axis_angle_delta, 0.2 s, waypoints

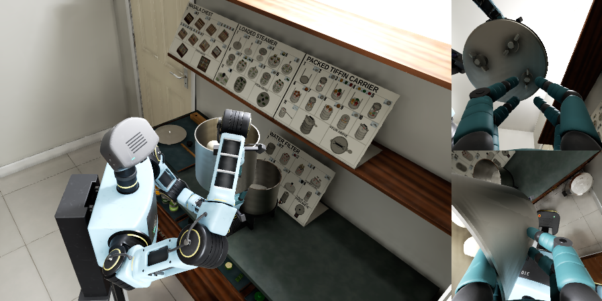R 368 -10 604, 0 29 -96, 1 -96 -29, 0, tips 18 -7 129, 19 7 131, -19 8 131, -19 -5 130. L 400 123 428, 0 1 100, 90 44 0, 23, tips 18 20 131, 19 -20 131, -19 -20 131, -19 19 131. Base. Camera 272 -809 1317, 8 78 -62, 100 -6 5

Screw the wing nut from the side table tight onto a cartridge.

right position: -0.3 0.0 0.5; rotation: 1.00 -0.04 0.00 2.1; thumb: 0.0 2.5 -1.7; index: 0.0 -4.1 -3.5; middle: 0.0 -4.1 -3.4; ring: 0.0 3.8 -3.3
left position: -0.3 0.0 0.1; rotation: -0.48 -0.88 -0.02 0.2; thumb: 0.0 0.0 0.0; index: 0.0 0.0 0.0; middle: 0.0 0.0 0.0; ring: 0.0 0.0 0.0
base: -1.5 1.7 -2.4
